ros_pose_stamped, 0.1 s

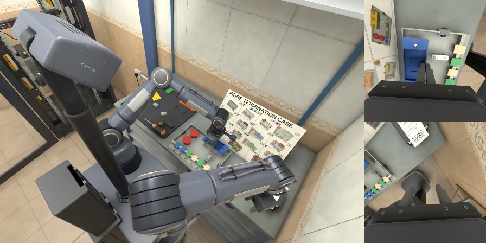R 242 -401 253, 0 0 -100, -50 -86 -1, 56. L 444 -122 79, -1 0 -100, -100 -3 1, 2. Base. Camera -74 -364 902, 48 44 -76, 69 -72 2
right_pose: {position: {x: 0.2425, y: -0.4010, z: 0.2531}, orientation: {x: -0.966, y: 0.260, z: -0.001, w: 0.003}}
right_gripper: {position: 0.0558}
left_pose: {position: {x: 0.4438, y: -0.1219, z: 0.0791}, orientation: {x: 0.716, y: -0.698, z: -0.003, w: 0.003}}
left_gripper: {position: 0.0018}
base: {forward: 0.0000, left: 0.0000, turn_left: 0.000}

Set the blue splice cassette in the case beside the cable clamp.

right_pose: {position: {x: 0.2424, y: -0.4008, z: 0.2529}, orientation: {x: -0.966, y: 0.260, z: -0.002, w: 0.002}}
left_pose: {position: {x: 0.4437, y: -0.1220, z: 0.0738}, orientation: {x: 0.716, y: -0.698, z: -0.002, w: 0.003}}
left_gripper: {position: 0.0002}
base: {forward: 0.0000, left: 0.0000, turn_left: 0.001}
